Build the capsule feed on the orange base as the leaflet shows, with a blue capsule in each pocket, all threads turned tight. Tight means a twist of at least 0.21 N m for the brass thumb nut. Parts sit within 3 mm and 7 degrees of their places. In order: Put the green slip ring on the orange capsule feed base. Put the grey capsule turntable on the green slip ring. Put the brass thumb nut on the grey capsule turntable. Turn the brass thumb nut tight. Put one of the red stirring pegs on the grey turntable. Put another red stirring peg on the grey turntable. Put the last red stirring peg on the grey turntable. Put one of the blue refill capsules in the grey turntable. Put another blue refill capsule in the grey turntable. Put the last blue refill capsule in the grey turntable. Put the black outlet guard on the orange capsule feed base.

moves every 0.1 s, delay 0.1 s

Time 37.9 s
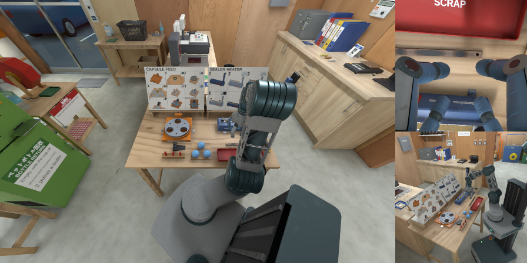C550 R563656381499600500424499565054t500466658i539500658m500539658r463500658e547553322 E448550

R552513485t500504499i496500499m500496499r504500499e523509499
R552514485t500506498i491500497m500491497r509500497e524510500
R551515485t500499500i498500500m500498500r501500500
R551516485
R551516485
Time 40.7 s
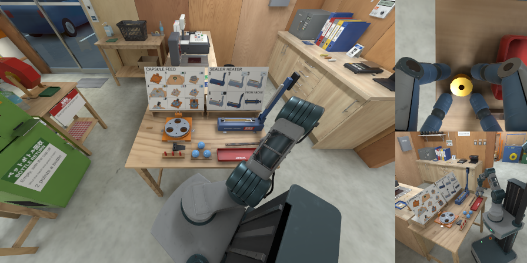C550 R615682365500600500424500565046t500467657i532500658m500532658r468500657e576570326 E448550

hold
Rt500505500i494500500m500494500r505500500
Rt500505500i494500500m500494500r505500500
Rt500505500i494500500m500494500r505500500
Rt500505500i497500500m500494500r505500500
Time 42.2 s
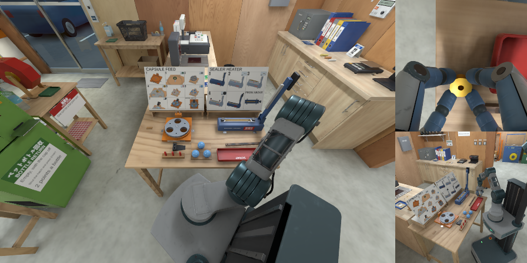C550 R614677366500600500423500564026t500477657i523500657m500522657r477500657e575568325 E448550

R461475511500486500500t500509497i484500493m500485493r513500494
R453481514499483500500t500510496i483500492m500483492r515500493
R451486514499483500500t500511495i481500491m500481491r517500492
R450487514500483500500
R450488514500483501500
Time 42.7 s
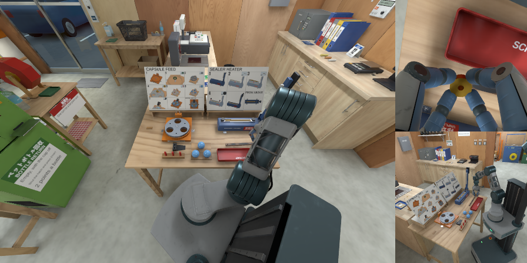C550 R592666372501600500409501541026t500477657i522500657m500522657r477500657e562559322 E448550

R449489515500482501500
R449490515499482501500
R449491514499483500500
R450491514500483500500
R450492514500482501500
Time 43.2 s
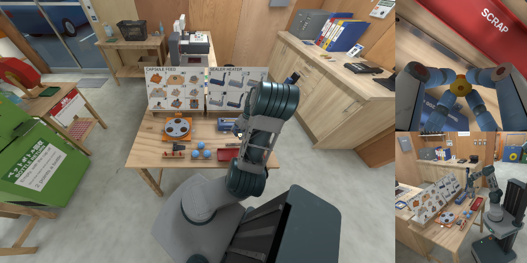C550 R564661380501600500401501510026t500477657i522500657m500522657r477500657e549555323 E448550

R449493514500482501500
R448494515500482500500
R449495515500482500500
R449496515500482501500
R449496515500483501500
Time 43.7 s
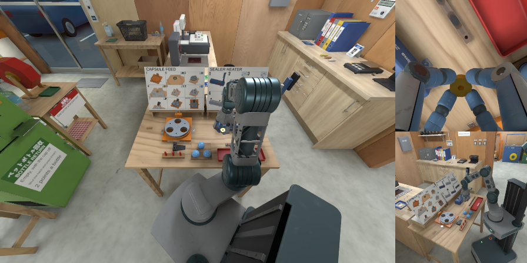C550 R538657388501600500403501477026t500477657i522500657m500522657r477500657e539553327 E448550

R449497515500483500500
R448498514500482500500
R449499515500482501500
R449500515500482501500
R449500515500482500500
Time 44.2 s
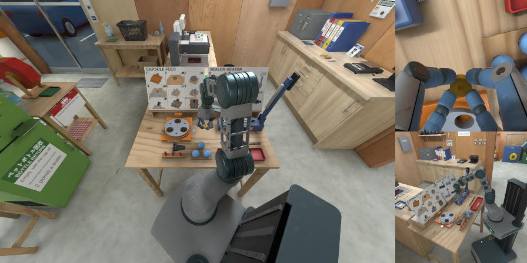C550 R510656396500600500415500447026t500477657i522500657m500522657r477500657e527554335 E448550

R448501514500482500500
R449502514501483500500e475510518
R449504514501483500500
R450504514500482501500
R450505515500482501500
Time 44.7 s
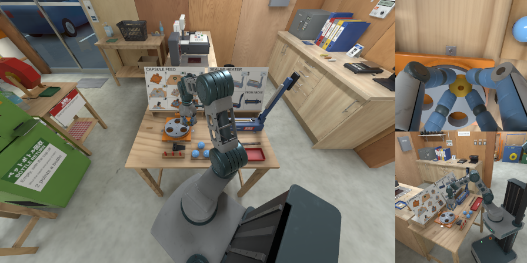C550 R483658404500600500437500422026t500477657i522500657m500522657r477500657e513558346 E448550

R453507514500484500500
R463510510501488500500
R477515506501492501500
R491514503
R498507501
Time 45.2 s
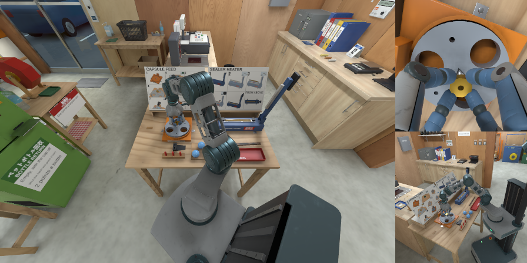C550 R464663410500600500457500410026t500477657i522500657m500522657r477500657e499564356 E448550

hold
hold
hold
R500501500m501481491r518500491
R501503500
R501505500
